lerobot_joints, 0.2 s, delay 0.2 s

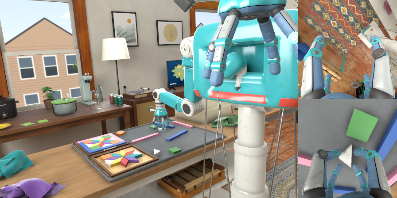R joints -11 7 91 96 10 -103 113, -86 -635 32, 1 0 -100, -91 42 -1, 43, tips 0 -28 123, 28 0 123, 0 28 123, -28 0 123. L joints 86 55 -62 75 -85 105 -52, 497 292 448, 0 1 -100, -1 -100 -1, 126, tips 0 73 123, 73 0 123, 0 -73 123, -73 0 123. Torso joints 589. Base. Camera 804 466 479, -58 -79 -18, -80 60 -7
{"right_j1.pos": -11.1, "right_j2.pos": 7.1, "right_j3.pos": 90.8, "right_j4.pos": 95.8, "right_j5.pos": 9.9, "right_j6.pos": -103.1, "right_j7.pos": 112.8, "right_grip.pos": 34, "right_thumb_x.pos": 0.0, "right_thumb_y.pos": -28.3, "right_thumb_z.pos": 122.9, "right_index_x.pos": 28.5, "right_index_y.pos": 0.0, "right_index_z.pos": 123.2, "right_middle_x.pos": 0.0, "right_middle_y.pos": 28.4, "right_middle_z.pos": 123.0, "right_ring_x.pos": -28.5, "right_ring_y.pos": 0.0, "right_ring_z.pos": 123.2, "left_j1.pos": 86.5, "left_j2.pos": 55.1, "left_j3.pos": -61.9, "left_j4.pos": 74.6, "left_j5.pos": -85.2, "left_j6.pos": 105.2, "left_j7.pos": -51.9, "left_grip.pos": 100, "left_thumb_x.pos": 0.0, "left_thumb_y.pos": 72.7, "left_thumb_z.pos": 123.1, "left_index_x.pos": 72.8, "left_index_y.pos": 0.0, "left_index_z.pos": 123.1, "left_middle_x.pos": 0.0, "left_middle_y.pos": -72.8, "left_middle_z.pos": 123.1, "left_ring_x.pos": -72.8, "left_ring_y.pos": 0.0, "left_ring_z.pos": 123.1, "t1.pos": 588.9, "forward.pos": 0.0, "left.pos": 0.0, "turn_left.pos": 0.0}

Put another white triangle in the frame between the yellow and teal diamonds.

{"right_j1.pos": -10.8, "right_j2.pos": 6.8, "right_j3.pos": 90.7, "right_j4.pos": 94.3, "right_j5.pos": 9.5, "right_j6.pos": -101.3, "right_j7.pos": 112.6, "right_grip.pos": 33, "right_thumb_x.pos": 0.0, "right_thumb_y.pos": -27.1, "right_thumb_z.pos": 122.5, "right_index_x.pos": 28.0, "right_index_y.pos": 0.0, "right_index_z.pos": 123.3, "right_middle_x.pos": 0.0, "right_middle_y.pos": 28.0, "right_middle_z.pos": 123.1, "right_ring_x.pos": -27.8, "right_ring_y.pos": 0.0, "right_ring_z.pos": 123.3, "left_j1.pos": 86.5, "left_j2.pos": 55.0, "left_j3.pos": -61.9, "left_j4.pos": 74.6, "left_j5.pos": -85.2, "left_j6.pos": 105.2, "left_j7.pos": -51.9, "left_grip.pos": 100, "left_thumb_x.pos": 0.0, "left_thumb_y.pos": 72.7, "left_thumb_z.pos": 123.1, "left_index_x.pos": 72.8, "left_index_y.pos": 0.0, "left_index_z.pos": 123.1, "left_middle_x.pos": 0.0, "left_middle_y.pos": -72.8, "left_middle_z.pos": 123.1, "left_ring_x.pos": -72.8, "left_ring_y.pos": 0.0, "left_ring_z.pos": 123.1, "t1.pos": 588.9, "forward.pos": 0.0, "left.pos": 0.0, "turn_left.pos": 0.0}
